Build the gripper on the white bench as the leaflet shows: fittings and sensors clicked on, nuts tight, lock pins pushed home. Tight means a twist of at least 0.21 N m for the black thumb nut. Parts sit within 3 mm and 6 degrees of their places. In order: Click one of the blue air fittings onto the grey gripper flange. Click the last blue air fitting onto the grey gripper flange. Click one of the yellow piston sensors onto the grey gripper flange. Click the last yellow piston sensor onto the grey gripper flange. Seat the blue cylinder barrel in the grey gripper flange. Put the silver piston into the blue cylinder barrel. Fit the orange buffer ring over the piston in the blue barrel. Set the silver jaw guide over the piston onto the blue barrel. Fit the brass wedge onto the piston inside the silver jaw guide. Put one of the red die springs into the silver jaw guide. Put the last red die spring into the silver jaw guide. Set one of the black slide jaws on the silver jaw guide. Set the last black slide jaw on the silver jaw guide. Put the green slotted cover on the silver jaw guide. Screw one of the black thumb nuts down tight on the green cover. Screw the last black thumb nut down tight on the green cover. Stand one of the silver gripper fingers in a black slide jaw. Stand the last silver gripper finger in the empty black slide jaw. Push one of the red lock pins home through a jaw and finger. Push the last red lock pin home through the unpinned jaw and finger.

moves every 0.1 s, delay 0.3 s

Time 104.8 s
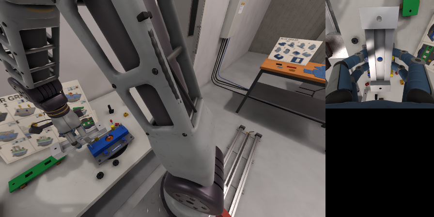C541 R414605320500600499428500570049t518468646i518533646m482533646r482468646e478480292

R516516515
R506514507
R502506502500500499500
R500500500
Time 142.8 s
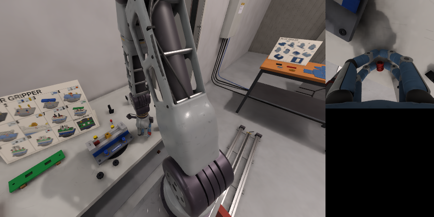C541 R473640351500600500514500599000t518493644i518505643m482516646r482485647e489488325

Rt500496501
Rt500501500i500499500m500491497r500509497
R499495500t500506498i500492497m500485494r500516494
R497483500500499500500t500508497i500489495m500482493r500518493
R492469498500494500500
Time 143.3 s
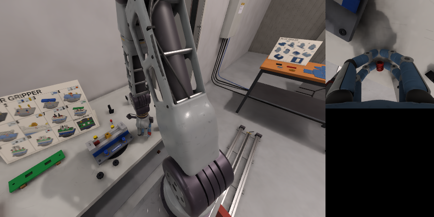C541 R473640351500600500514500599003t518489645i518508644m482516647r482484647e489488325

R481461495500485500500t500499500i500500499m500489496r500511496
R471458492500478500500t500496502i500505502m500494499r500506499
R466457490499475499500i500505502m500494498r500506498
R463459490499473499500t500499501i500502502m500493498r500507498
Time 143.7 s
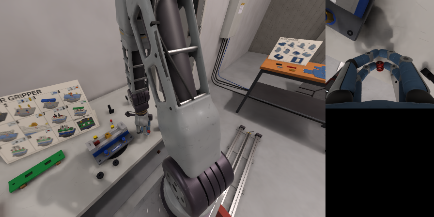C541 R471634350500600500511500599000t518493644i518505643m482516646r482485647e491484319

R460464489499471500500t500504498i500494497m500486494r500514494
R457473488499468500500t500508496i500489495m500482492r500518492
R452487487499465500500r500518492
R455502488499467500500t500503499i500495498m500484494r500516494
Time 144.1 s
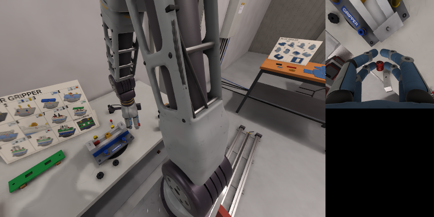C541 R458616347501600500477501597004t518489646i518509645m482516647r482484647e495477304

R469515492499477501500t500496501i500505502m500495498r500506498
R484518496500488501500
R493513499500495501500t500497501m500494498r500506498
R498505499t500502499i500498499m500489496r500510496
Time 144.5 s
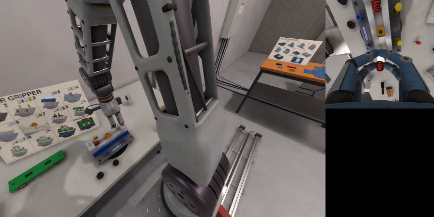C541 R439610341502600499434502575000t518492644i518505643m482516646r482485647e489478301

Rt500507498i500491496m500483494r500516494
Rt500508497i500489495m500481493r500518493
R500500500m500482493
Rt500499500i500500501m500490496r500511496
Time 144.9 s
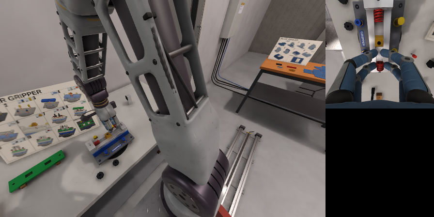C541 R435615340501600499426501567003t518489645i518509645m482517647r482485647e484481303

Rt500496501i500505502m500495498r500506498
hold
Rt500499501i500502501m500492498r500507498
Rt500504499i500494498m500486495r500513495
Rt500508497i500489495m500481493r500518493
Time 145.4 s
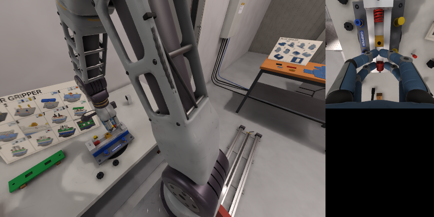C541 R435615340501600499426501567001t518490644i518507644m482517647r482485647e484481303

R500501500r500518492
R500503500500501499500t500504498i500494497m500483493r500517493
R500505500t500497501i500504501m500494498r500506498
R500507500t500496501i500505502
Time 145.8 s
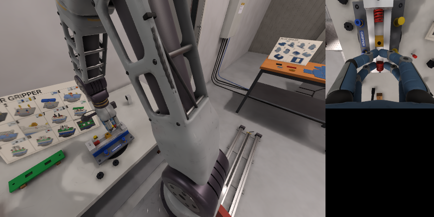C541 R435615340501600499426501567000t518492644i518505643m482516647r482485647e484481303

R500508500m500494498
R500509500t500501500i500499500m500490497r500510497
R500508500t500506498i500491496m500484494r500516494
R501507500t500508497i500489495m500482493r500518492
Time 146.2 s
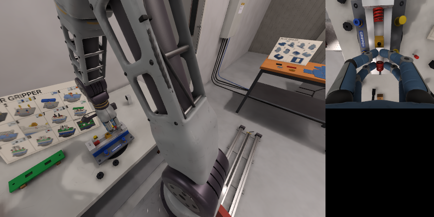C541 R435617340502600499427502568002t518490645i518508644m482516647r482484647e482481304

R501505500
Rt500502499i500498499m500487495r500513495
R500501500t500504498i500494497m500483493r500518493
hold
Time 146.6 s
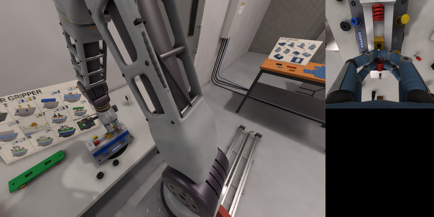C541 R435620340502600499427502568000t518492644i518504643m482516647r482485647e480483306

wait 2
Ri500494497r500517493
Rt500499500i500500499m500489496r500511496
Rt500492502i500509503m500499499r500501499
Rt500489503i500514504m500504500r500496500
Rt500490502i500513503m500504500r500496500
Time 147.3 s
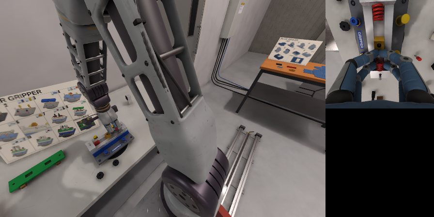C541 R435621340502600499427502568000t518492644i518505643m482515646r482485647e480483306

Rm500504500r500496500
Ri500505501m500504501
Ri500504501r500497500
R500497500t500499500i500505501m500504501r500497500
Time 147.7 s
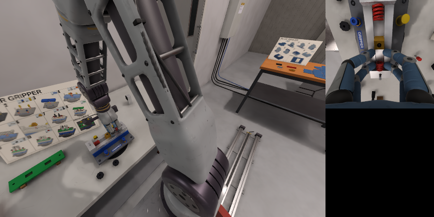C541 R435621340502600499427502568018t518482646i518516646m482518646r482482646e480483306

R500486501i500505501r500499500
R498477506500501500500i500502500m500501500
R492476520500504500500m500499500r500501500
R485483534500507500500i500499500
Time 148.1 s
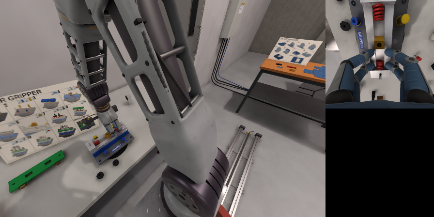C541 R435620340502600499427502568024t518480646i518520647m482521647r482479646e480483306

R481493543500509500500
R480500546500510500500
R479504548500510500500
R479504548501510500500
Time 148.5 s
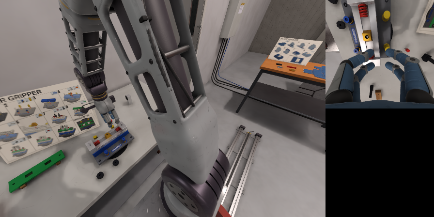C541 R431611350501600499432502573025t518480646i518521647m482521647r482479646e483482306

R479504548501510500500
R479503547501510500500
R480503548501510500500
R480504547501510501500
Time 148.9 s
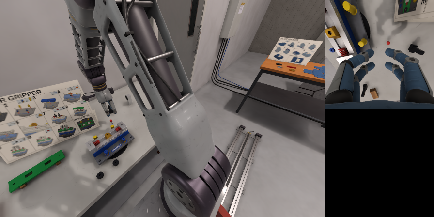C541 R422613370502600499443502582025t518480646i518521647m482521647r482479646e475489318

R480506546500510501500
R482509541500509501500
R488517528501506500500
R494519514
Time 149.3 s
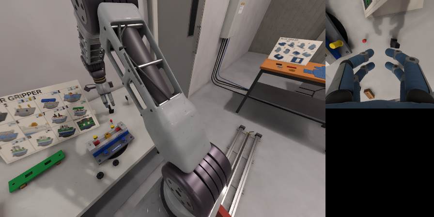C541 R413614390501600499456501590025t518480646i518521647m482521647r482479646e468500330

R497513504
R500504501
hold
R500500500
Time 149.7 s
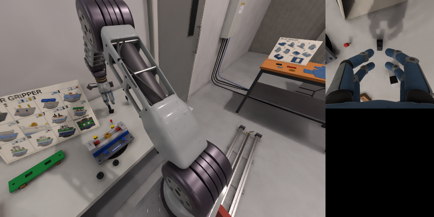C541 R409620400501600499462502593025t518480646i518521647m482521647r482479646e463511339

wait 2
R500510498
R500519497499501501500
R500521498
R501514500
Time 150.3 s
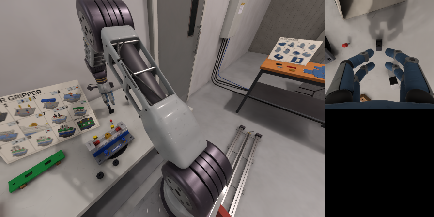C541 R409621400501600499462501593025t518480646i518521647m482521647r482479646e463511339

R500507500
R500502500
hold
Rt500503500i500496500m500496500r500503500
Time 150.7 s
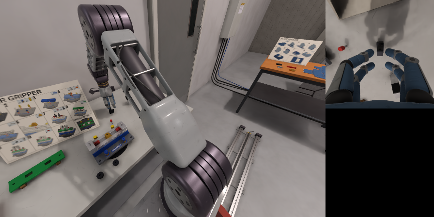C541 R409628399500600498463502593025t518480646i518521647m482521647r482479646e462514341

Rt500504500i500495500m500495500r500505500
Rt500504500i500495500m500494500
Rt500504500i500495500m500494500r500505500
Rt500504500i500495500m500494500r500505500
Rt500504500i500495500m500494500r500505500
